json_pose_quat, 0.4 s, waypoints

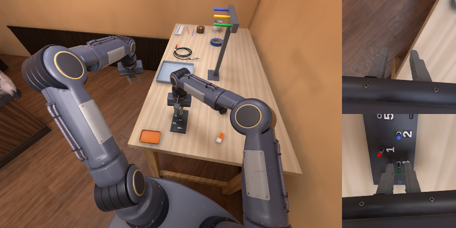R 487 192 38, -1 0 -100, -33 94 0, 16. L 523 470 133, 21 15 -97, 59 -80 0, 36. Camera 42 34 626, 56 26 -79, 41 -91 0
{"right": {"position": [0.487, 0.192, 0.038], "rotation": [0.003, 0.169, -0.986, 0.001], "gripper": 0.016}, "left": {"position": [0.523, 0.470, 0.133], "rotation": [0.039, -0.941, -0.311, -0.125], "gripper": 0.036}}

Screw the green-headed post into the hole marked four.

{"right": {"rotation": [-0.001, 0.352, -0.936, 0.002]}, "left": {"position": [0.523, 0.469, 0.133]}}
